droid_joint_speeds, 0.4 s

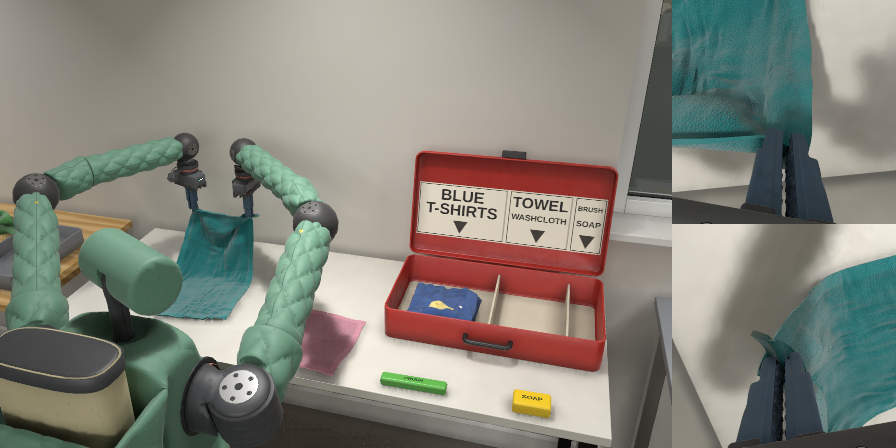R joints 107 0 -99 51 109 -93 -39, 945 163 223, 0 1 -100, -100 0 0, 4. L joints 119 39 -119 71 114 -88 6, 944 370 223, 0 0 -100, 34 94 0, 5. Torso joints 458. Base. Camera -818 -755 1146, 85 30 -44, 32 -95 -3

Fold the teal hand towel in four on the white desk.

[0.04, 0.11, 0.02, 0.30, 0.00, 0.03, 0.31, 1.00, 0.11, 0.13, -0.03, 0.27, -0.01, 0.02, 0.22, 0.94, 0.000, 0.000, 0.000, 0.000]
